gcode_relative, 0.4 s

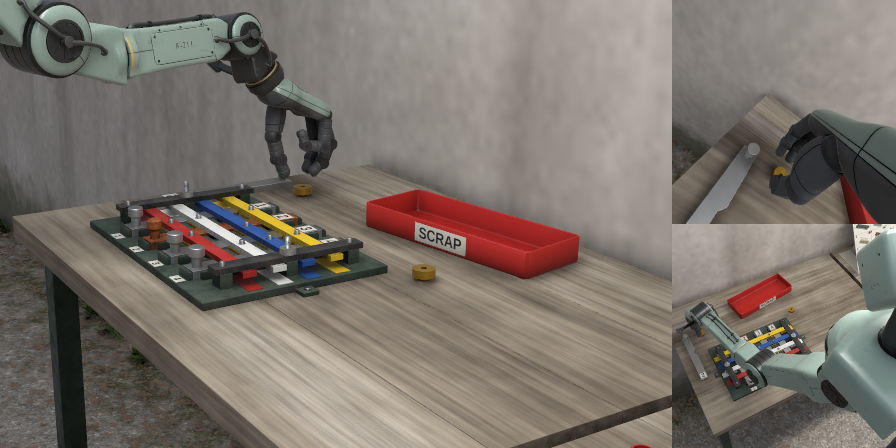R 814 95 37, 0 -1 -100, 99 -11 0, 31, tips 20 32 148, 31 82 150, 8 82 150, -13 48 79. Base. Camera -262 -1365 501, 59 75 -30, 78 -62 1

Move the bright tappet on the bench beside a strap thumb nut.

G91 G1 X5.8 Y43.2 Z17.9 A0.2 B0.2 C12.1 S33.3
M100 (thumb) -0.6 -2.5 0.1
M100 (index) 0.0 1.3 -0.1
M100 (middle) 0.0 0.6 1.0
